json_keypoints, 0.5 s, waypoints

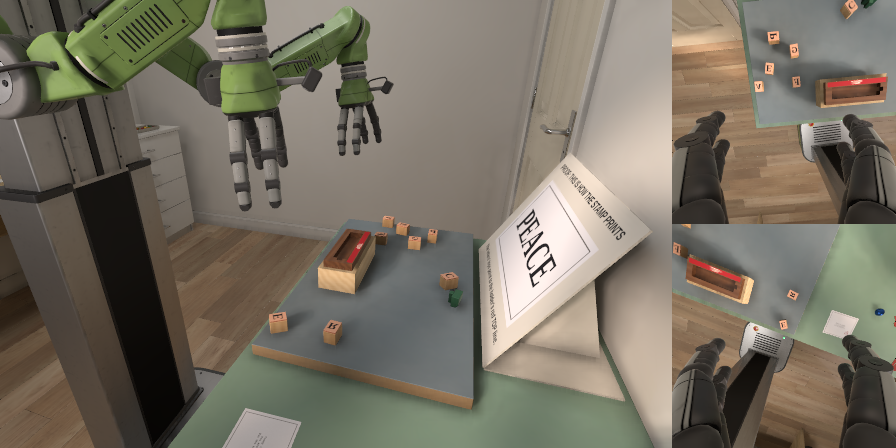R 369 -117 1064, 5 9 -99, 33 -94 -7, 126, tips 18 -74 147, 18 74 147, -18 74 147, -18 -74 147. L 407 325 1024, 14 -3 -99, -16 -99 0, 126, tips 18 74 147, 18 -74 147, -18 -74 147, -18 74 147. Base. Camera 602 -569 1212, -26 88 -40, 96 28 -1
{"right": {"points": [363.1, -128.4, 1183.5, 344.0, -48.6, 1069.5, 393.0, -185.8, 1058.8], "thumb": [18.4, -73.8, 146.7], "index": [18.4, 73.6, 146.7], "middle": [-18.4, 73.6, 146.7], "ring": [-18.4, -73.6, 146.7]}, "left": {"points": [390.0, 328.0, 1142.8, 394.7, 252.8, 1024.3, 418.3, 397.0, 1023.8], "thumb": [18.4, 74.0, 146.6], "index": [18.4, -74.1, 146.5], "middle": [-18.4, -74.1, 146.5], "ring": [-18.4, 74.1, 146.5]}, "base": [0.0, 0.0, 0.000]}

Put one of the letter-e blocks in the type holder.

{"right": {"points": [363.1, -131.5, 1183.1, 344.1, -51.4, 1069.2, 393.0, -188.6, 1058.3]}, "left": {"points": [389.8, 325.0, 1143.7, 394.7, 250.1, 1024.9, 418.3, 394.2, 1024.8]}, "base": [2.1, 6.1, -0.036]}
